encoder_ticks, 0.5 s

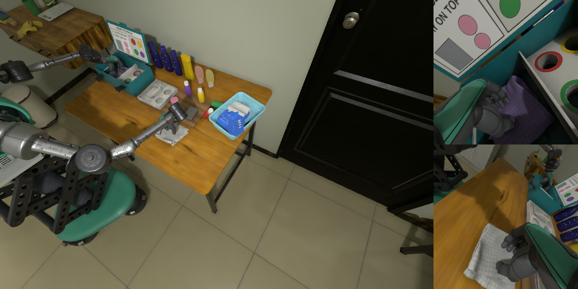R joints 33 63 -11 64 99 -93 -97, 460 -500 744, 1 0 -100, 19 98 0, 28, tips 15 26 124, 21 68 125, 4 68 126, -12 69 122, -28 70 109. L joints 71 15 -63 67 29 -67 47, 682 52 739, -2 1 -100, -100 1 2, 24, tips 15 -27 124, 21 -67 125, 4 -66 125, -13 -67 122, -28 -69 109. Torso joints 171. Base. Camera 98 -1014 1528, 42 30 -86, 47 -88 -7
2429,2760,1921,2773,3174,991,945,28,15,26,124,21,68,125,4,68,126,-12,69,122,-28,70,109,2853,2222,1334,2806,2380,1286,2584,24,15,-27,124,21,-67,125,4,-66,125,-13,-67,122,-28,-69,109,171,0,0,2048

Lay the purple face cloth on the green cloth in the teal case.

2430,2759,1920,2772,3174,991,945,28,15,26,124,21,68,125,4,68,125,-12,69,122,-28,70,109,2860,2214,1337,2776,2398,1310,2544,24,15,-27,124,21,-66,125,4,-67,125,-13,-67,122,-28,-69,109,171,0,0,2048
